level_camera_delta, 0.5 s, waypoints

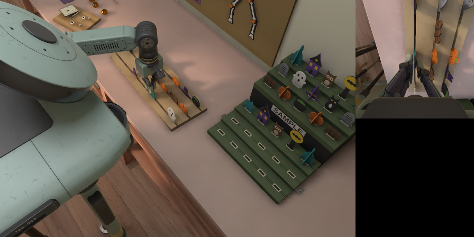R -95 918 776, 0 100 0, 81 0 58, 7. Base. Camera 1800, 0 83 56, 100 -1 0

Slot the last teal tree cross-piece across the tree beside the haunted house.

R500480500500500500493 B500500500
